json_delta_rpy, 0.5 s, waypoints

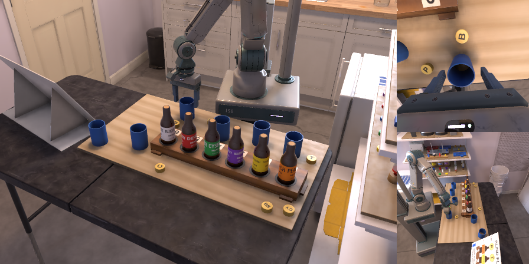R 299 -223 85, 1 0 -100, -30 -96 0, 80. Base. Camera 1541 107 851, -79 -18 -58, -21 98 -1

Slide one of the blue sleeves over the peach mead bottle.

{"arm": {"position": {"x": -0.4, "y": 0.3, "z": 0.0}, "rotation": {"roll": 0.0, "pitch": 0.1, "yaw": 0.5}, "grip": 0.39}, "base": {"forward": 0.6, "left": -0.1, "turn_left": 0.0}}
